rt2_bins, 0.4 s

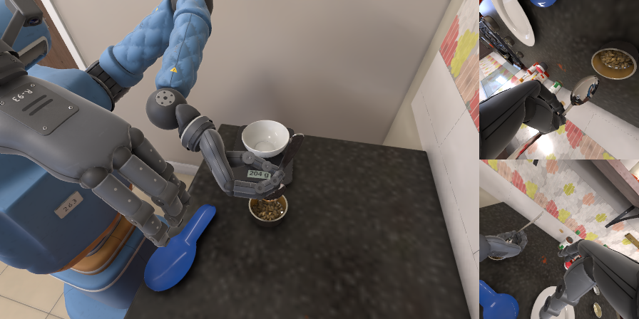R 540 -114 327, 0 0 -100, 100 0 0, 96, tips 17 -13 122, 29 106 124, 6 107 125, -18 107 121. L 659 61 193, 94 33 -13, -24 86 46, 0, tips 17 -41 123, 24 -54 125, 6 -54 124, -13 -53 120. Camera 720 -222 549, -28 62 -74, 94 34 -6

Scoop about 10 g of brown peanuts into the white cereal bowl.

0 128 128 128 128 128 128 0 128 128 128 128 128 128 128 128 128 128 128 128 117 118 110 140 129 71 254 128 128 128 128 128 128 128 128 128 128 128 128
